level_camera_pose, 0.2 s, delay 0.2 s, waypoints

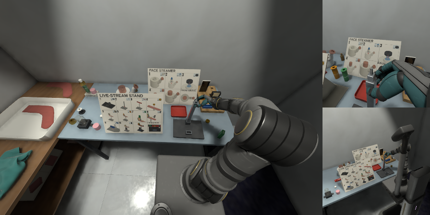R 210 499 424, -68 73 8, 13 1 99, 15, tips 13 24 104, 20 52 106, 5 52 105. Base. Head 2 52. Camera 1543, 0 78 62, 100 0 0
R552625356432573508513501599015t500500500i500500500m500500500 B500500500 E500500

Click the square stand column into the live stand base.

R552628356433573508513501599000t502516495i499492497m500494498 B499500500 E499499
